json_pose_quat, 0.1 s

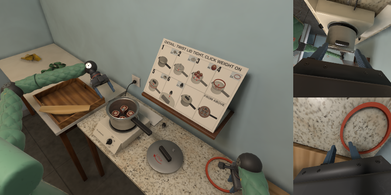R 703 -535 857, 0 0 -100, 86 51 0, 40. L 676 311 986, -9 -81 -58, 99 -11 0, 85. Camera 173 -434 1716, 58 48 -66, 64 -76 1
{"right": {"position": [0.703, -0.535, 0.857], "rotation": [0.001, 0.497, 0.868, 0.002], "gripper": 0.040}, "left": {"position": [0.676, 0.311, 0.986], "rotation": [0.306, 0.662, 0.592, -0.344], "gripper": 0.085}}

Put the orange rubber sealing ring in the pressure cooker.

{"right": {"position": [0.703, -0.535, 0.852], "rotation": [0.002, 0.497, 0.868, 0.002]}, "left": {"position": [0.676, 0.311, 0.985]}}
